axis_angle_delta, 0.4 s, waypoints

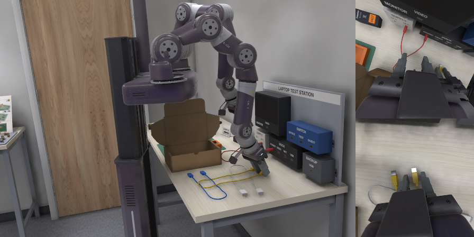R 396 -59 17, 38 27 -88, 59 -81 0, 33. L 352 103 176, 38 26 -89, 52 -85 -2, 42. Base. Camera 219 -1294 540, -12 97 -22, 99 11 -7

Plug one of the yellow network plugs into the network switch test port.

right position: 0.0 0.0 0.0; rotation: -0.08 1.00 0.02 0.4; gripper: 0.0
left position: 0.0 0.0 0.1; rotation: -0.46 0.05 -0.89 0.3
base: 0.0 0.0 -0.1
